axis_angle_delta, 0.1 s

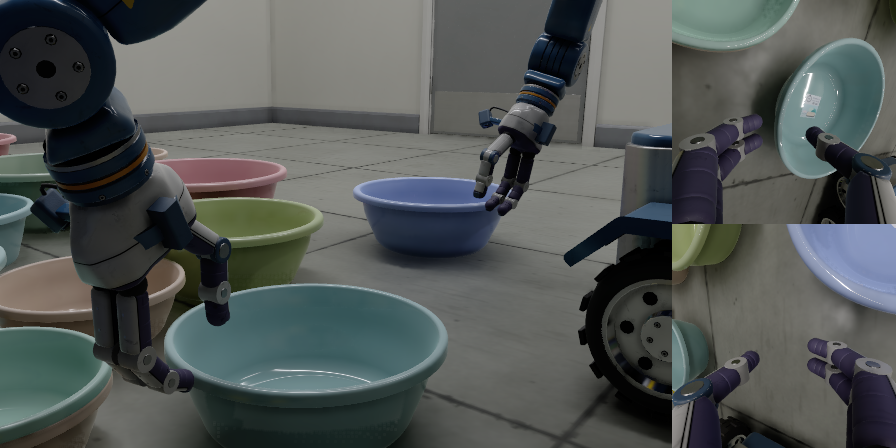R 521 -26 141, 19 46 -87, 2 -89 -46, 50, tips 0 -35 145, 12 33 146, -12 33 146. L 451 594 131, 9 -44 -89, 17 -88 45, 45, tips 0 32 146, 12 -31 147, -12 -31 147. Camera 70 878 330, 63 -75 -23, -77 -64 0

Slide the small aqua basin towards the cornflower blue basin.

right gripper: 5.0; thumb: 0.0 0.0 -0.1; index: 0.0 0.0 0.0; middle: 0.0 0.0 0.0
left position: -1.2 0.4 -0.2; rotation: -0.18 0.20 -0.96 2.1; gripper: 4.5; thumb: 0.0 0.1 0.0; index: 0.0 0.0 0.0; middle: 0.0 0.0 0.0
